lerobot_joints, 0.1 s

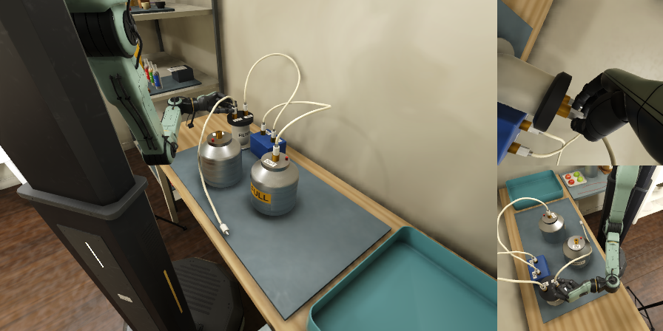R joints -20 11 88 -86 -76 0, 623 -78 218, -5 -99 -12, 99 -6 11, 14, tips 19 41 147, 32 74 150, 8 73 150, -13 52 67. Torso joints 695. Base. Camera -400 -474 712, 76 24 -61, 29 -96 -2
{"j1.pos": -19.7, "j2.pos": 10.8, "j3.pos": 87.9, "j4.pos": -86.2, "j5.pos": -76.0, "j6.pos": -0.2, "grip.pos": 12, "thumb_x.pos": 18.9, "thumb_y.pos": 41.1, "thumb_z.pos": 147.5, "index_x.pos": 31.5, "index_y.pos": 74.0, "index_z.pos": 150.1, "middle_x.pos": 7.8, "middle_y.pos": 73.4, "middle_z.pos": 149.7, "ring_x.pos": -13.5, "ring_y.pos": 51.8, "ring_z.pos": 66.9, "t1.pos": 695.0, "forward.pos": 0.0, "left.pos": 0.0, "turn_left.pos": 0.0}

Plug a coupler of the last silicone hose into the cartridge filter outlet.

{"j1.pos": -19.7, "j2.pos": 10.7, "j3.pos": 87.9, "j4.pos": -86.0, "j5.pos": -76.1, "j6.pos": -0.5, "grip.pos": 12, "thumb_x.pos": 18.9, "thumb_y.pos": 40.1, "thumb_z.pos": 147.5, "index_x.pos": 31.5, "index_y.pos": 75.0, "index_z.pos": 150.1, "middle_x.pos": 7.8, "middle_y.pos": 74.4, "middle_z.pos": 149.7, "ring_x.pos": -13.5, "ring_y.pos": 51.8, "ring_z.pos": 66.8, "t1.pos": 694.9, "forward.pos": 0.0, "left.pos": 0.0, "turn_left.pos": 0.0}
